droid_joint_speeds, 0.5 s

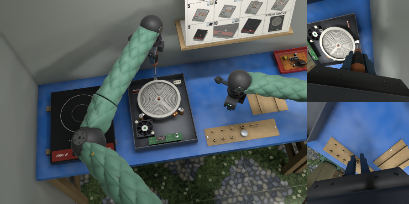R joints 54 41 -68 116 -116 99 20, 656 -122 118, 0 0 -100, 74 -67 0, 14. L joints 71 29 -67 79 71 -99 104, 925 147 225, 0 0 -100, 86 -51 0, 29. Torso joints 767. Base. Camera 105 317 1415, 46 -8 -89, -26 -96 -5

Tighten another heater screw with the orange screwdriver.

[0.00, 0.00, 0.00, 0.00, 0.00, 0.00, 0.00, 0.87, -0.03, 0.00, 0.00, 0.00, -0.02, 0.03, 0.01, 1.00, 0.000, 0.000, 0.000, 0.000]
